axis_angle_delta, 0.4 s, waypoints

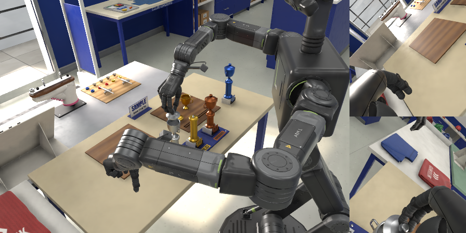R 458 4 276, 2 5 -100, 50 87 5, 7, tips 15 36 124, 24 60 125, 6 56 125, -10 43 56, -22 41 51. L 519 398 296, 0 1 -100, -70 71 0, 65, tips 15 -7 124, 24 -87 126, 6 -87 125, -10 -40 66, -21 -39 59. Base. Camera 259 957 926, 16 -80 -58, -99 -16 -6

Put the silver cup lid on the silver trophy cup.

right position: 0.0 0.3 -1.8; rotation: 0.94 -0.23 -0.25 0.3; gripper: 0.0; thumb: 0.1 1.0 -0.3; index: -0.1 -0.7 -0.2; middle: 0.0 -0.3 -0.1; ring: 0.0 0.0 0.0; little: 0.0 0.0 0.0
left position: 0.0 -0.1 0.0; rotation: 0.90 0.42 0.10 0.1; gripper: 6.5; thumb: 0.0 0.0 0.0; index: 0.0 -0.1 0.0; middle: 0.0 0.0 0.0; ring: 0.0 0.0 -0.1; little: 0.1 0.0 -0.1
base: 0.0 0.0 0.0
